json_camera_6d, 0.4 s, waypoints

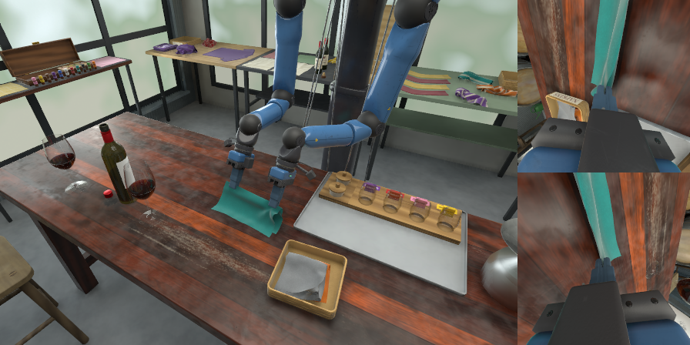R -89 44 1046, -27 94 21, -53 4 -84, 2. L 51 103 960, -27 94 22, 53 -4 85, 2. Base. Camera 724, -1 -81 -59
{"right": {"position": [-0.089, 0.044, 1.046], "rotation": [0.802, 0.342, -0.490, -0.534, 0.040, -0.845], "gripper": 0.002}, "left": {"position": [0.051, 0.103, 0.960], "rotation": [-0.803, -0.344, 0.486, 0.531, -0.043, 0.846], "gripper": 0.002}, "base": [0.000, 0.000, 0.000]}

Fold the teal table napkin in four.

{"right": {"position": [-0.074, 0.048, 1.074], "rotation": [0.802, 0.341, -0.490, -0.505, -0.053, -0.862], "gripper": 0.005}, "left": {"position": [0.066, 0.107, 0.987], "rotation": [-0.803, -0.345, 0.486, 0.501, 0.050, 0.864], "gripper": 0.000}, "base": [0.000, 0.000, 0.000]}
